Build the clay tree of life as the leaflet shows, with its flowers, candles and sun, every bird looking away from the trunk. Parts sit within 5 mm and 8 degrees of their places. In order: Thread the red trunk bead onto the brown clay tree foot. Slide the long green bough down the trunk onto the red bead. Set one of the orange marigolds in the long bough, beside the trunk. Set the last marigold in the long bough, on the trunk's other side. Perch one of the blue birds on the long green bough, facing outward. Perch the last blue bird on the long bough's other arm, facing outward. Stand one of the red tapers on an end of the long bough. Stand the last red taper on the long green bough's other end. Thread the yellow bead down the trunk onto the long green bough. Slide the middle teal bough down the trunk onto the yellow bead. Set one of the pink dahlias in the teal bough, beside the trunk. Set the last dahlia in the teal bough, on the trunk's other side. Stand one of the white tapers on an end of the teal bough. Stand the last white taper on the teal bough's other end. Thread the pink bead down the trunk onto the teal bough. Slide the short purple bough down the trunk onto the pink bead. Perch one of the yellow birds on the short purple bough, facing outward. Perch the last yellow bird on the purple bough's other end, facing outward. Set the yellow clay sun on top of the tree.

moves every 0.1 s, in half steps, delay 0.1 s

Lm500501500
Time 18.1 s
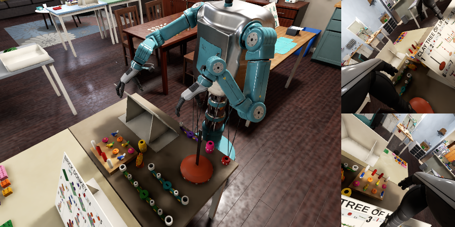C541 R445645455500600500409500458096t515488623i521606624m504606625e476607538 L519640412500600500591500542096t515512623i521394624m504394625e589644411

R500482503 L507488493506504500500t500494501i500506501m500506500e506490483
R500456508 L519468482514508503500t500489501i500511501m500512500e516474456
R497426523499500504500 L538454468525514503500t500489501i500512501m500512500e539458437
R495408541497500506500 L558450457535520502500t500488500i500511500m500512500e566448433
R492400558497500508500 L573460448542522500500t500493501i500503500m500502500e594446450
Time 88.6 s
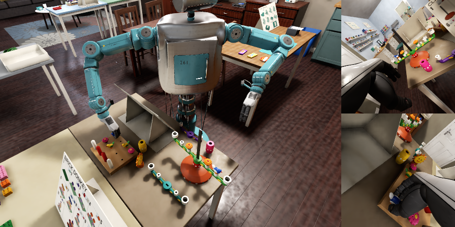C541 R411711443488598513568517428020t516528624i521564625m504562626e394606499 L595677436487597478550526583059t515490624i521417625m504416625e660615518

Rt500499500i500495500
Rt500502499i500499499m500497499
Rt500506498i500497498m501496499
Ri500498499
hold
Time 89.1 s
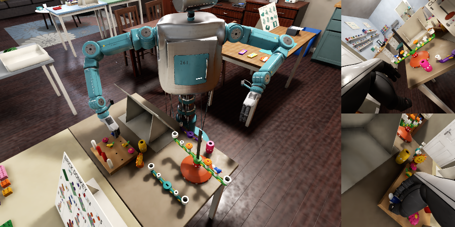C541 R411711443488598513568518428015t515530624i521560625m504561625e394606499 L595677436487597478550526583059t515490624i521417625m504416625e660615518

hold
R501470499i500497499m500497499
R504436499t500505499
R517404495501500501500
R531386489
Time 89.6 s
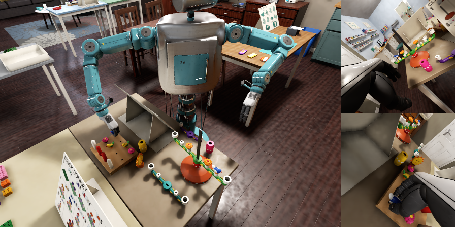C541 R411707442488598513568518428015t515530624i521560625m504561625e393603502 L595677436487597478550526583059t515490624i521417625m504416625e660615518

R541378485503500500500
R548380483503500500500
R555384482506500500500
R561386479506502500500
R565390478506508500500
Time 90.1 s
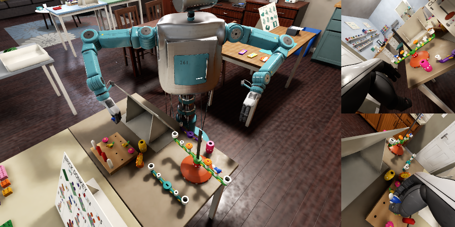C541 R421677439487598515567519429015t515530624i521559625m504561625e391595510 L595677436487597478550526583059t515490624i521417625m504416625e660615518

R571396478503516500500
R575406477503526500500
R579414475503532500500
R584424474504538499500
R588434473501542499500e519500420
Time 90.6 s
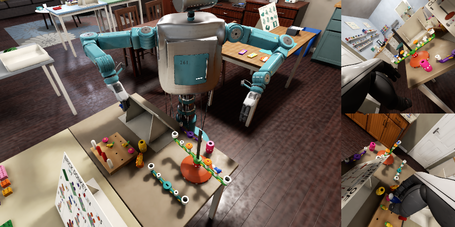C541 R441647433489597520554523419015t515530624i521559625m504561625e392596502 L595677436487597478550526583059t515490624i521417625m504416625e660615518

R591450470501546499500t501506499e528494411
R594466470500548500500e539490403
R595486471500550500500e548498400
R594500470497552500500
R592518471497554500500
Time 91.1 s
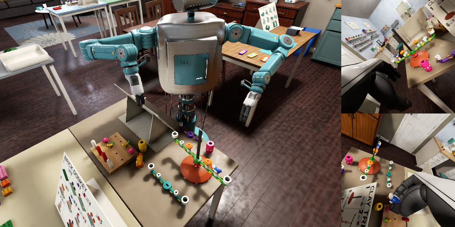C541 R465636425499597524517524404015t516530625i521560625m504561625e401595477 L595677436487597478550526583059t515490624i521417625m504416625e660615518

R591532470497552500500
R587550471497550500500
R581562471496550501500
R575570474496548501500
R571578475497546503500
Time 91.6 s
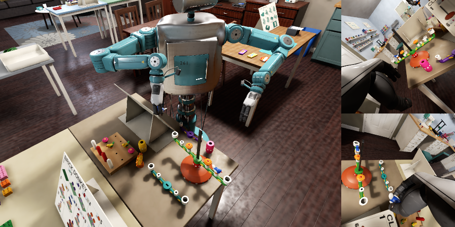C541 R487644418507598521476522405015t516530625i521560625m504561625e422599454 L595677436487597478550526583059t515490624i521417625m504416625e660615518

R567584477497544503500
R562590478497542503500
R555594479497540503500e585548484
R544592482497538503500e576546492
R530576488497532500500e555540499
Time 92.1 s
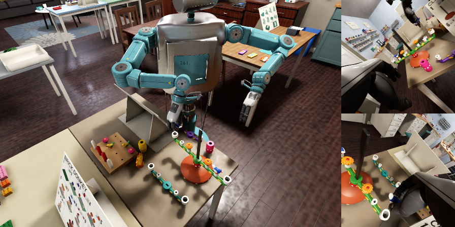C541 R506668410511598515437519425015t516530625i521560625m504561625e447612444 L595676436487597478550526583059t515490624i521417625m504416625e660615518

R516558493499524499500
R506530497
R501510499500504500500
hold
R500500500
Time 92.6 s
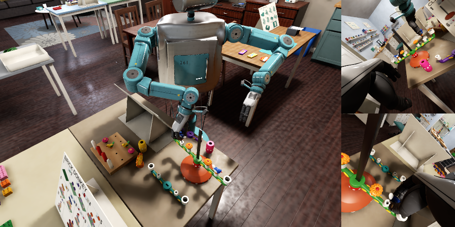C541 R510681408513598511424518437015t516530625i521560625m504561625e455619444 L595677436487597478550526583059t515490624i521417625m504416625e660615518

hold
R499502499504498496500
R499504496510496490500
R499508496513496487500
R497510497511498489500
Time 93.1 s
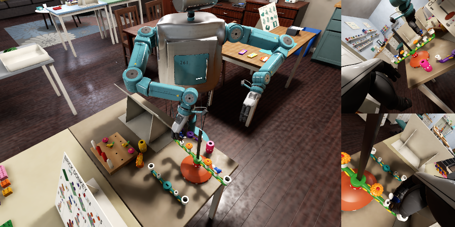C541 R510681408516598515425522437015t516530625i521560625m504561625e454619444 L595677436487597478550526582059t515490624i521417625m504416625e660615518

R497512497510498493500
R500510500
R500510500501500499500
R500510500
R500510500
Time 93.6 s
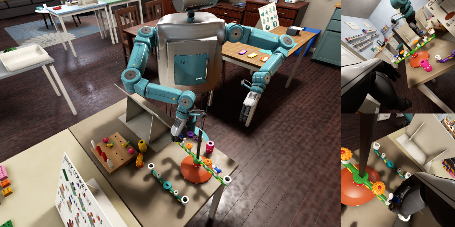C541 R510684408522595522428531438015t516530625i521560625m504561625e453620445 L595677436487597478550526583059t515490624i521417625m504416625e660615518

R501508501
R501508501
R500510500
R500510500
R500510500
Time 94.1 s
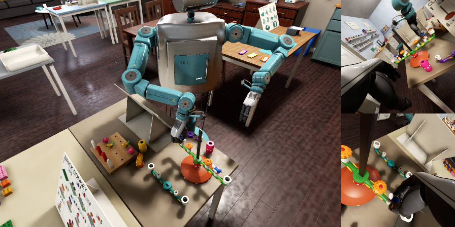C541 R510686408522595522428531438015t516530625i521560625m504561625e453622445 L595677436487597478550526583059t515490624i521417625m504416625e660615518

R501508501
hold
hold
hold
Rt500503499i500499500m500499500
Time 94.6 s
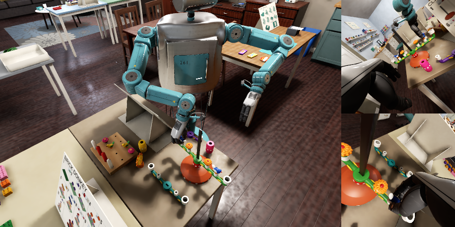C541 R511688408522595522428531438015t516530625i521560625m504561625e454623445 L595677436487597478550526583059t515490624i521417625m504416625e660615518

R499498499t500501500i500499500m500499500
R499496499t500499500i500501500m500501500
R500494500t500498500i500502500m500502500
R500490500t500498500i500503500m500503500
R500484500t500497500i500503500m500503500
R500488500t500493500i500508500m500508500
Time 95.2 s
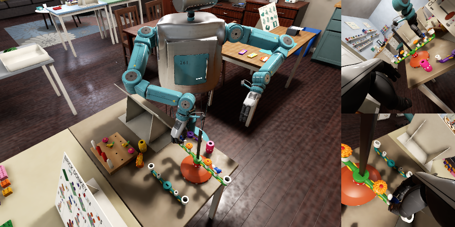C541 R510687408522595522428531438019t516528625i522562625m504563626e453622445 L595677436487597478550526583059t515490624i521417625m504416625e660615518

R500494500t500492500i500510500m500510500
Ri500509500
hold
hold
R500472500
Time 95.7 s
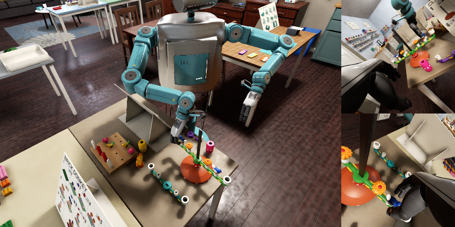C541 R510685408522595522428531438038t515520625i522573625m504573626e453621445 L595677436487597478550526583059t515490624i521417625m504416625e660615518

R492442500
R458430500e458460497
R421438499e425460509
R393458499500498500500e405470523
R380478500499496501500e399480537
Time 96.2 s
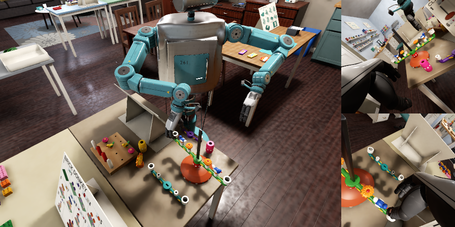C541 R505674408522595521428530438039t515520625i522574625m504574626e444614445 L595677436487597478550526582059t515490624i521417625m504416625e660615518

R376492502497494506500e402484546
R377498500496492507500e409484553
R378506502493490507500e415486559
R378508502491490508500e420486564
R378512502491488508500e429486567
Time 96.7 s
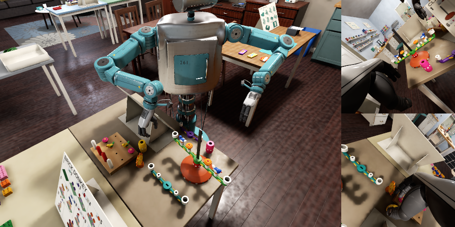C541 R470670408517597518431525433039t515520625i522574625m504574626e419610458 L595677436487597478550526582059t515490624i521417625m504416625e660615518

R380514500491488508500
R380516500490488507500
R380518500490488507500
R381520502490488507500
R381524502489488508500
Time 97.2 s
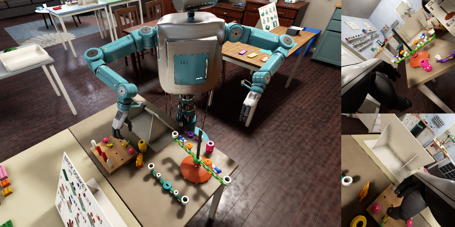C541 R437674409508599512437514424039t515520625i522574625m504574626e402607477 L595677436487597478550526582059t515490624i521417625m504416625e660615518

R383530500487488507500
R385536500487488507500
R392546502489488506500
R407556502491490506500
R438560502494494503500
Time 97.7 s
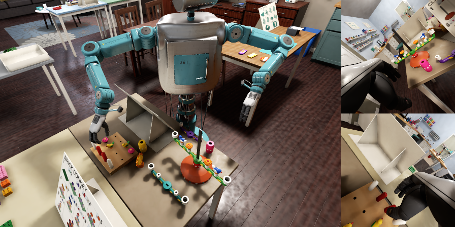C541 R407682409501600502446503416039t515520625i522574625m504574626e395604492 L595677436487597478550526582059t515490624i521417625m504416625e660615518

R467554501
R489532500
hold
hold
hold
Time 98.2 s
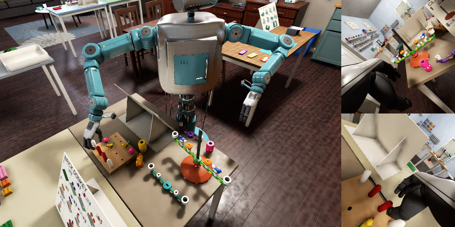C541 R398693409500600500448500415039t515520625i522574625m504574626e396607492 L595677436487597478550526583059t515490624i521417625m504416625e660615518

R500518500t500507500i500495500m500494500
R500538500e507510482
R501550501501502499500t500507499i500495500m500494499
R500548500t500506499i500495500m500494499
R500538503i500495500m500494500
